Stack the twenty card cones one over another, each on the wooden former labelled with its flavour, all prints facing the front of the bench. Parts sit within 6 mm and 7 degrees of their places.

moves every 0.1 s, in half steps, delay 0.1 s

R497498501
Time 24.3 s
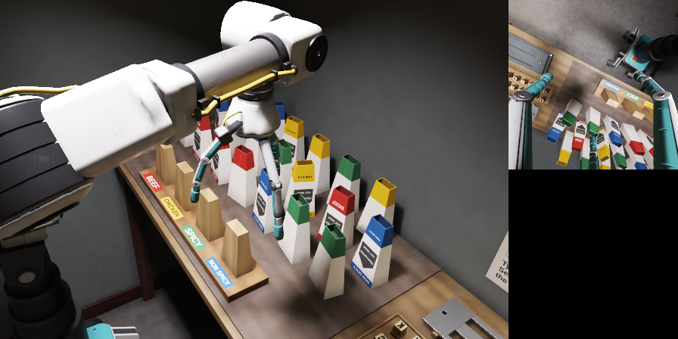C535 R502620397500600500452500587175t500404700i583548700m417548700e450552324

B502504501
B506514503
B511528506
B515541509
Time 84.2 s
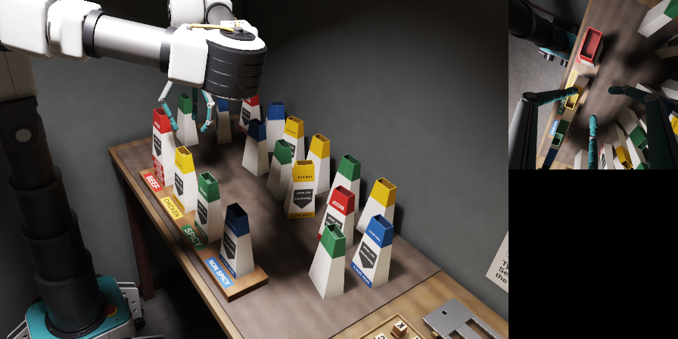C535 R463642500500600500590500543069t500459699i536521699m465520699e492566420

R520514642501570498500
R520516642501570498500
R521516641501570498500
R521516641503570499500
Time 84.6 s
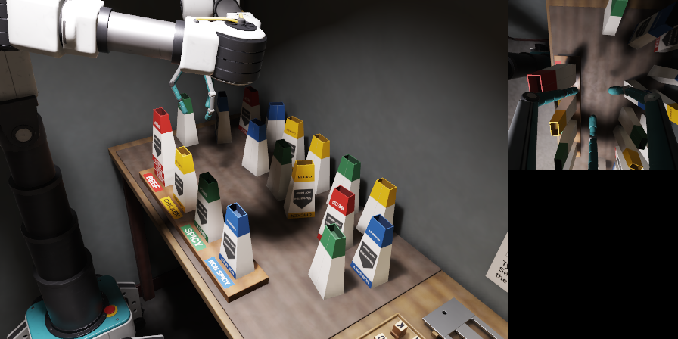C535 R467643525500600499600500503069t500459699i536521699m465520699e491569441

R521516641503570499500
R520516642503570499500
R520516642501570498500
R520518642501570498500
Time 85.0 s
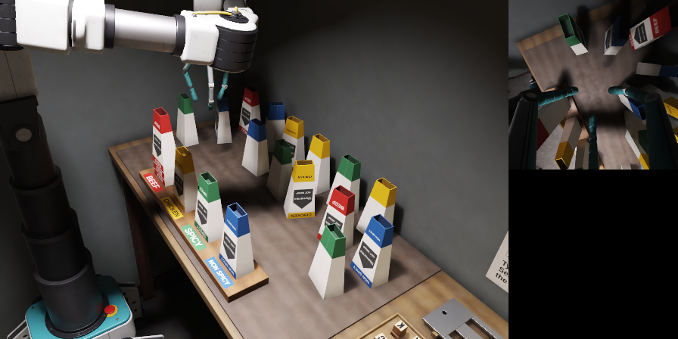C535 R470646545499600499595501470069t500459699i536521699m465520699e487571461

R519520640502568497500
R519526635502558497500
R518532625502546497500
R514532602501528498500
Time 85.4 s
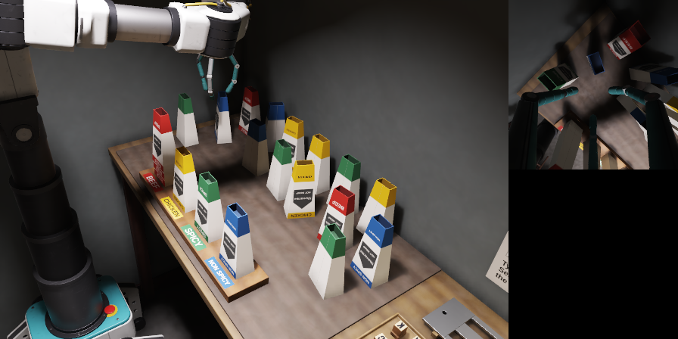C535 R474649567499600499578500437069t500459699i536521699m465520699e478572481

R510530576
R505520545
hold
hold
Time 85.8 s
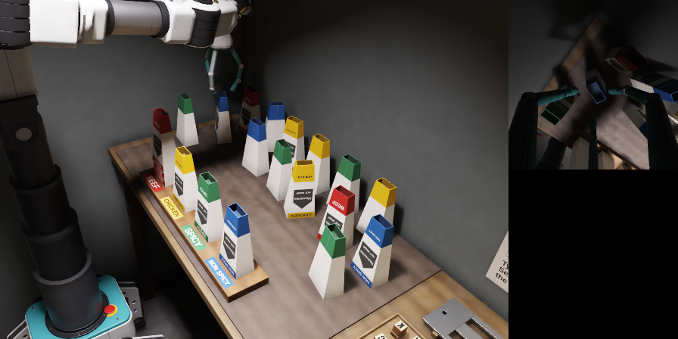C535 R476655584499600499567500425069t500459699i536521699m465520699e467573495

hold
R498498499501500498500
hold
hold
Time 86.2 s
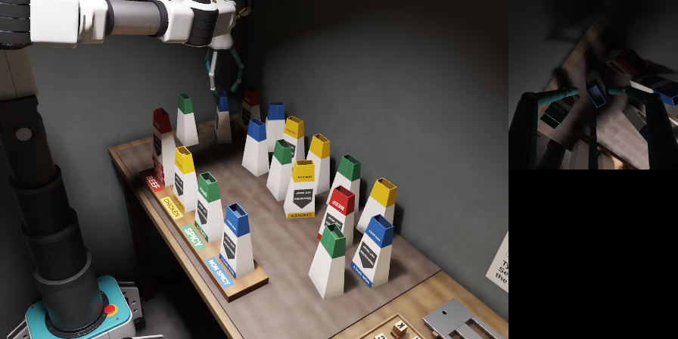C535 R477655584500600500567500425069t500459699i536521699m465520699e466573496

R497524501t500503500i498499500m502499500
R496550500t500508500i493496500m507496500
R496560500t500512500i490494500m510494500
R497548498t500512500i490494500m510494500
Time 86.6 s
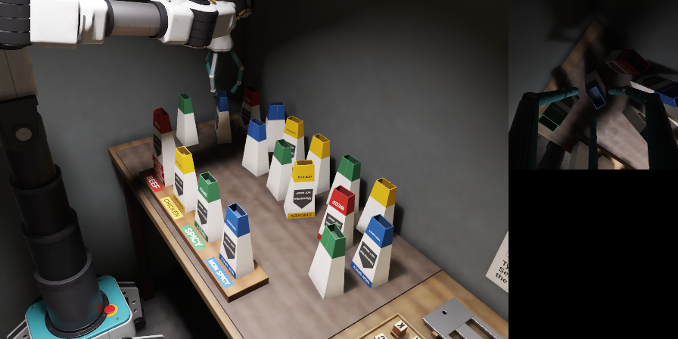C535 R477658584500600500566500425064t500462699i534520699m467519700e466574496

R496528500t500511500i490494500m510494500
Rt500503499i496498499m505497499
Rt500505499i493496499m508496498
Rt500504499i493496498
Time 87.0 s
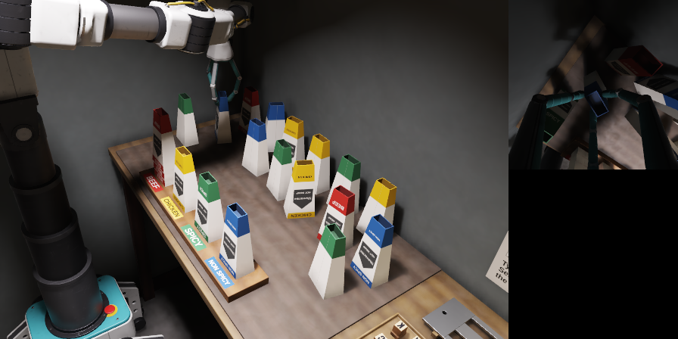C535 R477664584500600500567500425038t500475699i523513699m478512700e464577497

R497500501t500506500m507497499
R498496496
R499474483t500503499i493495498
R501448463i493496499
R507430430m505500499
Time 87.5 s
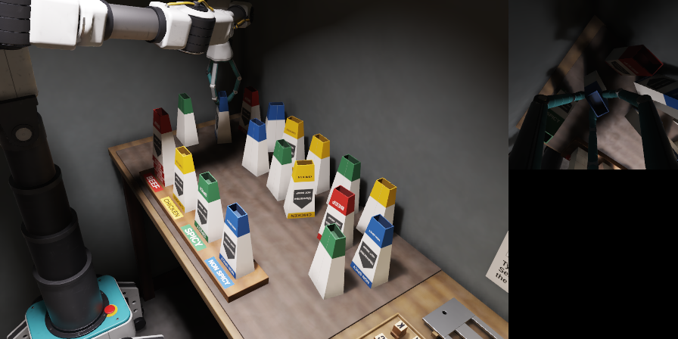C535 R477664584500600500567500425034t500478699i522513699m481510699e465577496

R510424398500498500500
R512428372500494500500i492495498
R512432360500492500500
R512434356499490502500m504501499
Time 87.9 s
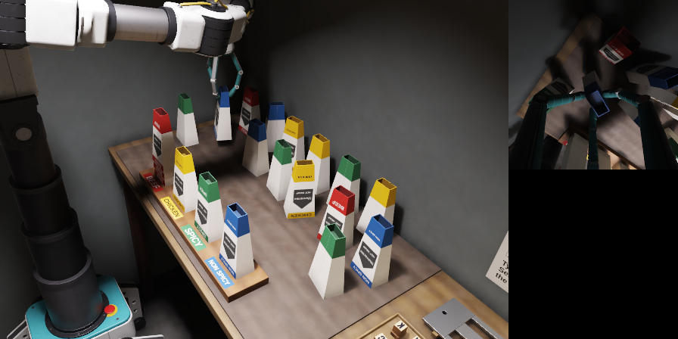C535 R478655573501600500567500426034t500478698i523513700m481510699e477573481

R512438356499490502500i493496498m504499499
R509438356497488501500
R509440356497488501500
R511438357497488501500
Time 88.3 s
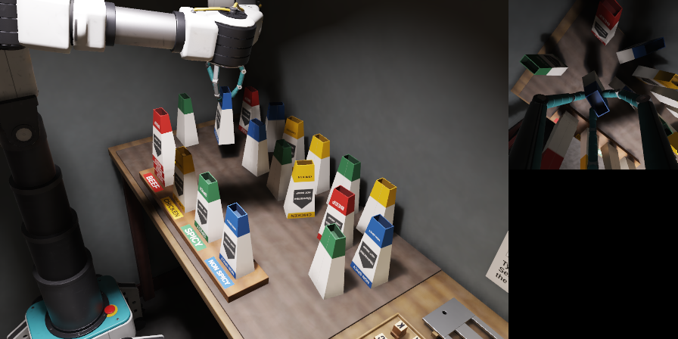C535 R481644548501600501571500430034t500478698i523513700m481510699e488570459

R511440357497488501500
R512440356497488501500
R511440357497488501500
R511438357499488502500
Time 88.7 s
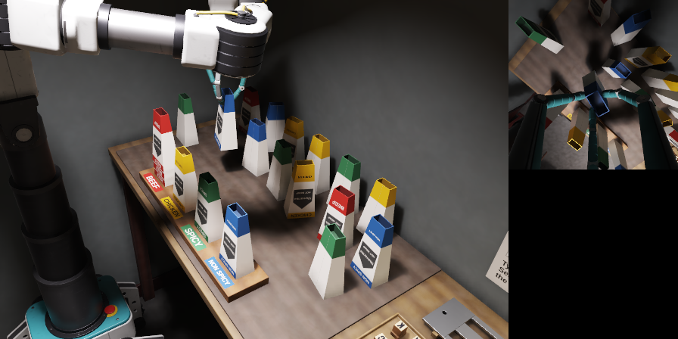C535 R483635526501600501576500435034t500478698i523513700m481510699e492565437

R511438357498488499500
R511440357498488499500
R511440357498488499500
R511440357497490501500
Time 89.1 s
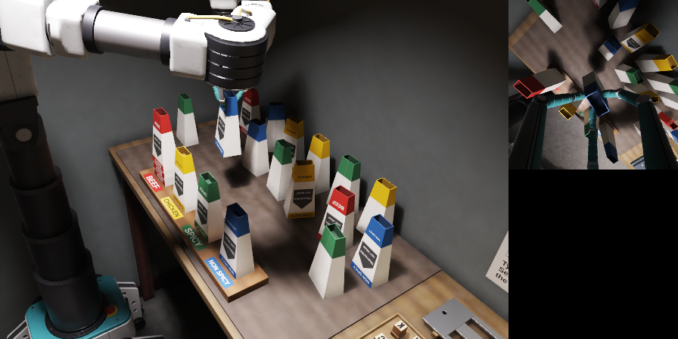C535 R486625503501600501580500440034t500478698i523513700m481510699e491560415

R511438357499490502500
R511438357499488502500
R511440357499488502500
R511442357498488499500
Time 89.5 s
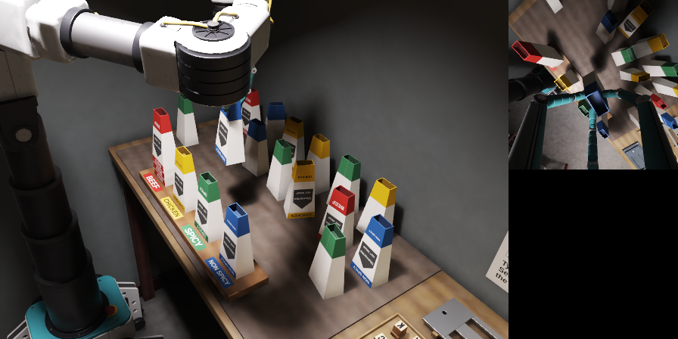C535 R488617483501600501583500444034t500478698i523513700m481510699e485556392

R512446356498488499500
R511462353498488499500
R512480351498490499500
R511502353497492501500
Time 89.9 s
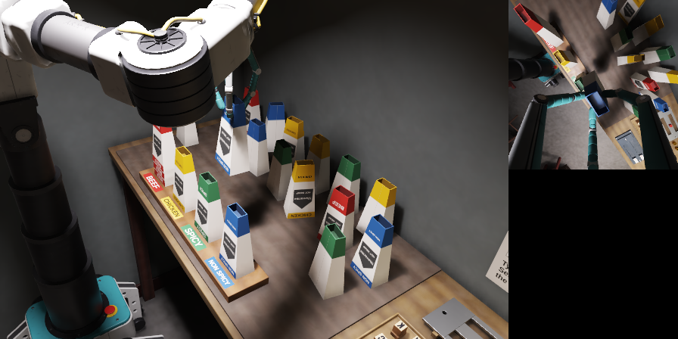C535 R491608458501600501587500450034t500478698i523513700m481510699e472553372

R510518359m505500499
R509524380
R505522405
R503512441
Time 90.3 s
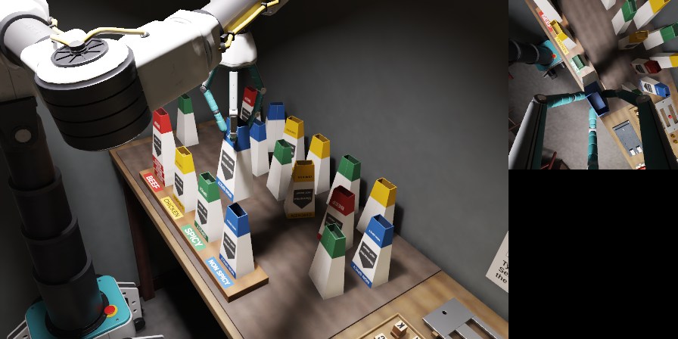C535 R493610435501600501588500453034t500478698i523513700m481510699e455550356

hold
hold
hold
hold
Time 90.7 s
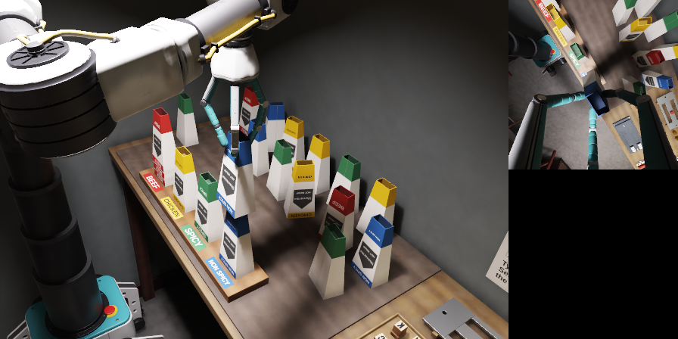C535 R494612428501600500588499453034t500478698i523513700m481510699e449549351

R495526501499498497500
R495556501499498495500
R493594500500498493500
R495620501
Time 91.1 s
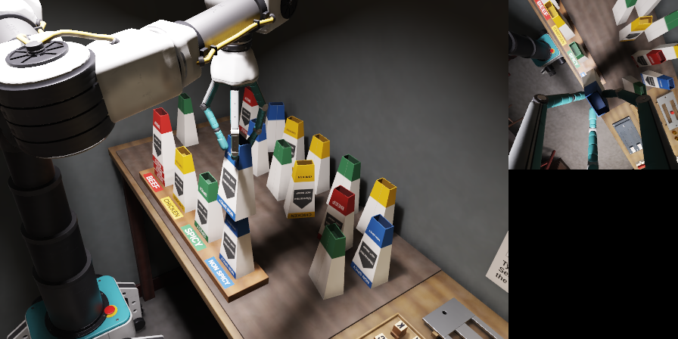C535 R494615428502600500589498454034t500478698i523513700m481510699e449549351

R495636501
R495640501m504499499
R496628500
R496608500
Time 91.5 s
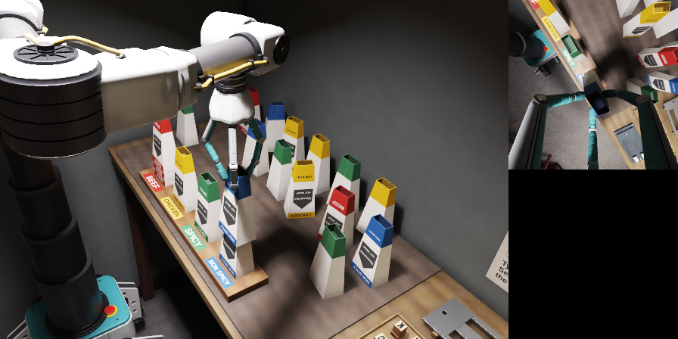C535 R494635428504600500589496454034t500478698i523513700m481510699e449550351

R495580501
R496554500
R497528501
hold
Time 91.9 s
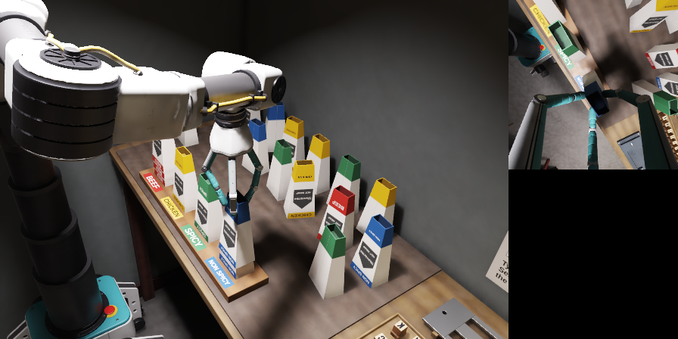C535 R494650428504600500589496454034t500478698i523513700m481509699e451552353

R496502502
hold
R496498502
hold
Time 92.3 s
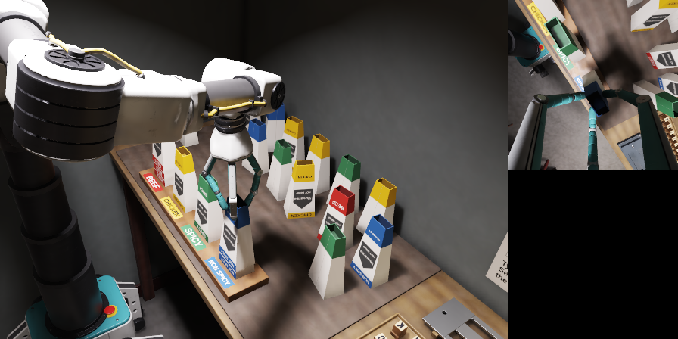C535 R494652428504600500589496454034t500478698i523513700m481509699e451552353

Ri495497499m503499499
Rt500501500i498499500m501500500
R497500501t500499500i501500500m499500500
Rt500498500i501501500m499501500
Rt500498500i502501500m498502500
R497496501t500497500i502501500m498502500
R497488501t500494500i504503500m493504500
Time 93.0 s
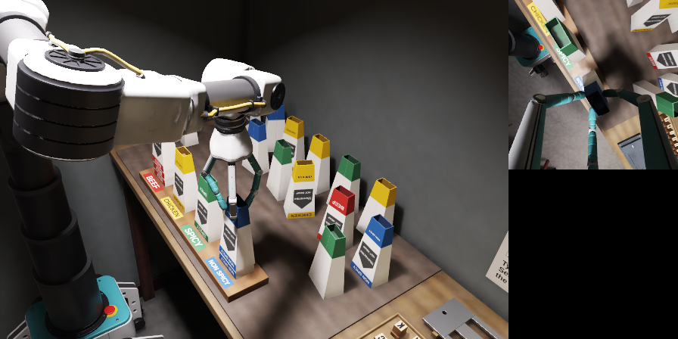C535 R494652428504600500589496454037t500476698i524514700m480510699e451552353

R496466502t500488501i509505500m489507501
R496440502t500486501i510506500m487508501
R496414502i507504500e479492485
R500402500e479492485
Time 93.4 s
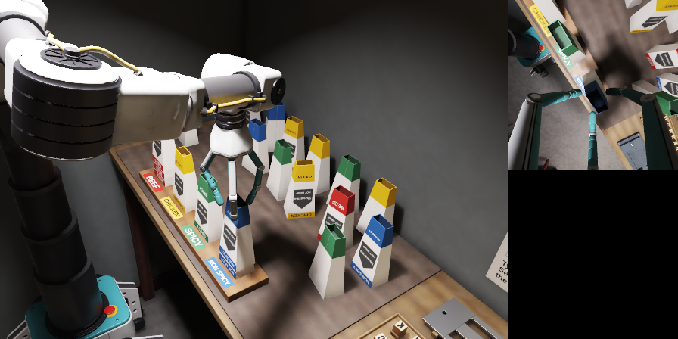C535 R494649428504600500589496454059t500464699i532519700m469517700e451551352

R524420496500502500500m499502500e491498492
R552450491500504500500
R587486487501510503500
R615514483501514503500
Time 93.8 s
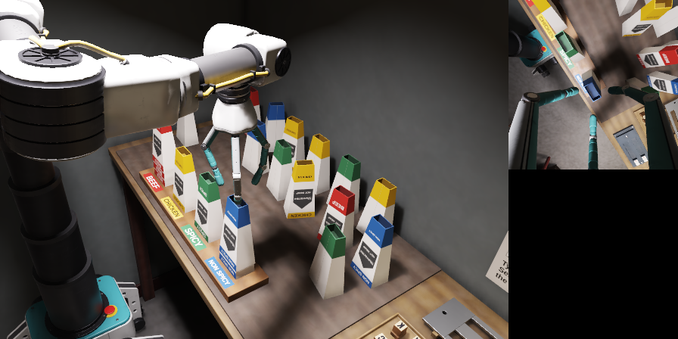C535 R497636427504600500588496454068t500460699i535520700m465520700e449551351

R631534480500518504500
R635548481501520503500
R636554479499520502500
R633558480499520502500e566524558
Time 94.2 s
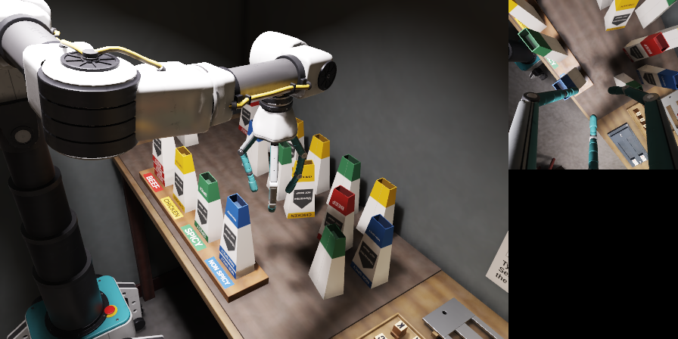C535 R516640424501600501584499446068t500460699i535520700m465520700e457554357

R629560479499520502500
R621558481500516500500
R598550484499512497500
R573538488499506497500
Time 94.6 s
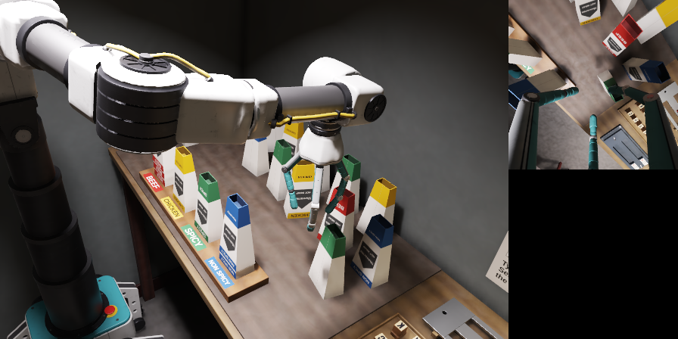C535 R537650421499600501578501438068t500460699i535520700m465520700e468558367

R542524492
hold
hold
hold
